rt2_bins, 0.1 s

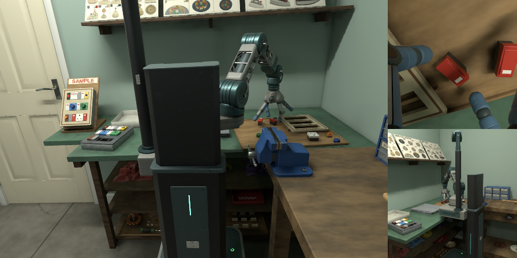R 473 -424 55, 3 -6 -100, 91 42 0, 74, tips 0 -46 158, 124 0 138, 0 47 157, -124 0 138. Base. Camera -894 -99 539, 92 10 -37, 8 -100 -6

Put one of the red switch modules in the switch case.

0 128 128 125 128 128 128 170 128 132 128 128 128 128 128 125 128 128 128 128 128 128 128
